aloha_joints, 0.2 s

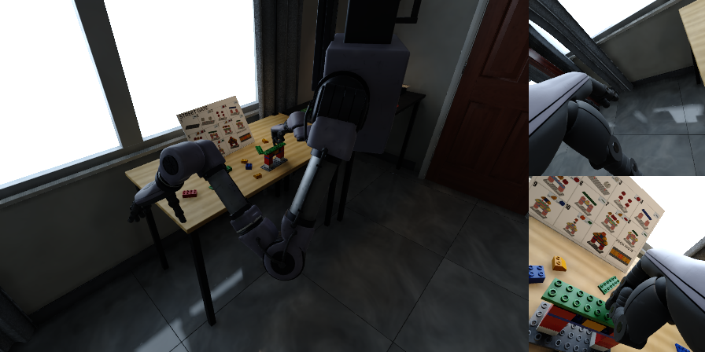R joints -34 36 118 -17 -55 70, 347 -465 123, 17 -12 -98, 80 -56 21, 0, tips 22 44 82, 20 47 124, 5 43 75, -11 40 66, -27 37 62. L joints 8 26 131 23 -99 17, 460 340 288, 0 0 -100, -100 0 0, 96, tips 15 12 123, 26 -105 124, 5 -106 125, -16 -106 122, -40 -102 103. Torso joints 534. Base. Camera 32 813 789, 24 -80 -55, -96 -27 -1
[0.144, 0.459, 2.290, 0.405, -1.727, 0.300, 1.00, 0.015, 0.012, 0.123, 0.026, -0.105, 0.124, 0.005, -0.106, 0.125, -0.016, -0.106, 0.122, -0.040, -0.102, 0.103, -0.588, 0.625, 2.059, -0.292, -0.957, 1.229, 0.00, 0.022, 0.044, 0.082, 0.020, 0.047, 0.124, 0.005, 0.043, 0.075, -0.011, 0.040, 0.066, -0.027, 0.037, 0.062, 0.534, 0.000, 0.000, 0.000]

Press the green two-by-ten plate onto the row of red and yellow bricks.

[0.145, 0.458, 2.290, 0.404, -1.728, 0.300, 1.00, 0.015, 0.012, 0.123, 0.026, -0.105, 0.124, 0.005, -0.106, 0.125, -0.016, -0.106, 0.122, -0.040, -0.102, 0.103, -0.579, 0.598, 2.029, -0.307, -0.931, 1.218, 0.00, 0.021, 0.044, 0.081, 0.021, 0.048, 0.124, 0.005, 0.043, 0.075, -0.011, 0.040, 0.067, -0.027, 0.037, 0.060, 0.534, 0.000, 0.000, 0.000]
